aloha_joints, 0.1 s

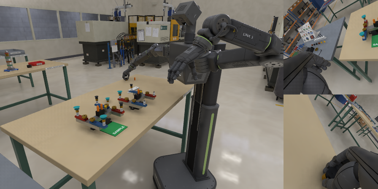R joints 87 89 -131 49 163 -35 -69, 343 -730 15, 0 0 -100, 98 -17 0, 7, tips 12 29 105, 21 49 106, 5 50 105, -8 34 53, -18 33 48. L joints 68 122 -43 118 111 -71 5, 317 470 350, 0 0 -100, -100 0 0, 81, tips 13 10 103, 18 -89 104, 3 -89 105, -11 -90 102, -24 -88 86. Torso joints 744. Base. Camera 603 1023 521, -22 -91 -36, -97 24 0
[1.179, 2.129, -0.758, 2.067, 1.938, -1.231, 0.089, 1.00, 0.013, 0.010, 0.103, 0.018, -0.089, 0.104, 0.003, -0.089, 0.105, -0.011, -0.090, 0.102, -0.024, -0.088, 0.086, 1.525, 1.554, -2.293, 0.861, 2.853, -0.615, -1.197, 0.09, 0.012, 0.029, 0.105, 0.021, 0.049, 0.106, 0.005, 0.050, 0.105, -0.008, 0.034, 0.053, -0.018, 0.033, 0.048, 0.744, 0.000, 0.000, 0.000]

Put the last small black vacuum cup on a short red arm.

[1.178, 2.130, -0.758, 2.066, 1.940, -1.230, 0.087, 1.00, 0.013, 0.010, 0.103, 0.018, -0.089, 0.104, 0.003, -0.089, 0.105, -0.011, -0.090, 0.102, -0.024, -0.088, 0.086, 1.472, 1.685, -1.996, 1.024, 2.479, -0.674, -1.012, 0.00, 0.014, 0.043, 0.100, 0.019, 0.039, 0.103, 0.005, 0.043, 0.102, -0.008, 0.034, 0.051, -0.017, 0.034, 0.047, 0.744, 0.000, 0.000, 0.000]
